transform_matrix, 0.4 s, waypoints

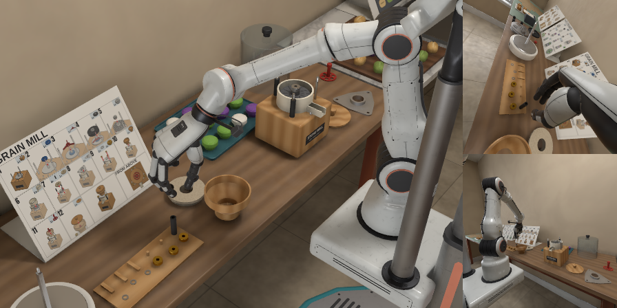R 482 349 159, 0 -1 -100, 44 90 -1, 24, tips 21 44 176, 33 89 178, 9 89 177, -14 57 94, -30 56 84. Base. Camera -419 1211 1275, 50 -59 -63, -76 -65 1
matrix: -0.899 0.438 -0.004 0.482 0.438 0.899 -0.013 0.349 -0.003 -0.014 -1.000 0.159; gripper: 0.024; thumb: 0.021 0.044 0.176; index: 0.033 0.089 0.178; middle: 0.009 0.089 0.177; ring: -0.014 0.057 0.094; little: -0.030 0.056 0.084
base: 0.000 0.000 0.000

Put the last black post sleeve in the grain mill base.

matrix: -0.902 0.431 0.003 0.483 0.431 0.902 0.003 0.375 -0.001 0.004 -1.000 0.118; gripper: 0.023; thumb: 0.022 0.044 0.176; ring: -0.014 0.057 0.093; little: -0.030 0.056 0.085
